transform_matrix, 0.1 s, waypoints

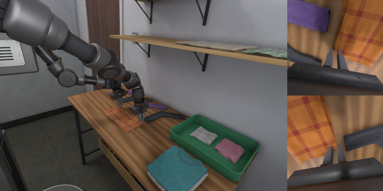R 623 -51 30, 18 2 -98, 98 12 18, 14. L 589 193 31, 18 2 -98, -98 -13 -18, 14. Base. Camera 138 -744 585, 53 74 -41, 83 -56 5
right matrix: -0.121 0.976 0.181 0.623 0.993 0.119 0.021 -0.051 -0.001 0.182 -0.983 0.030; gripper: 0.014
left matrix: 0.128 -0.976 0.178 0.589 -0.992 -0.126 0.021 0.193 0.002 -0.179 -0.984 0.031; gripper: 0.014
base: 0.000 0.000 0.000

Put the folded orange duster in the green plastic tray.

right matrix: -0.121 0.972 0.203 0.627 0.993 0.119 0.024 -0.053 -0.001 0.205 -0.979 0.038; gripper: 0.026
left matrix: 0.128 -0.967 0.220 0.595 -0.992 -0.125 0.026 0.194 0.003 -0.222 -0.975 0.041; gripper: 0.026
